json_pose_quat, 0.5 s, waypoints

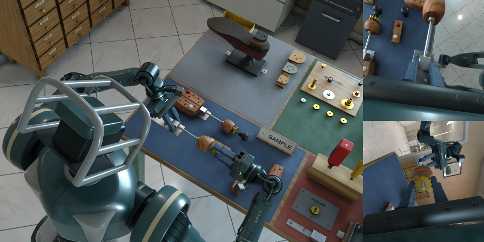R 405 -196 176, 5 100 0, 1 0 100, 33. L 412 -26 176, -3 -57 -82, -100 5 0, 22. Base. Camera -263 -386 1308, 51 25 -82, 54 -84 8
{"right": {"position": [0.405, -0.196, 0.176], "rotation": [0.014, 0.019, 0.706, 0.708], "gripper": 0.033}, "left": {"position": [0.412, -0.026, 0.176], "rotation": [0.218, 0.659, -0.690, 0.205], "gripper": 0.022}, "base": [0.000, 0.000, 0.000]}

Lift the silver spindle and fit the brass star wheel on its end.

{"right": {"position": [0.405, -0.185, 0.176], "rotation": [-0.251, 0.283, 0.648, 0.661], "gripper": 0.000}, "left": {"position": [0.412, -0.026, 0.177], "rotation": [0.219, 0.660, -0.689, 0.205], "gripper": 0.000}, "base": [-0.001, 0.000, 0.000]}
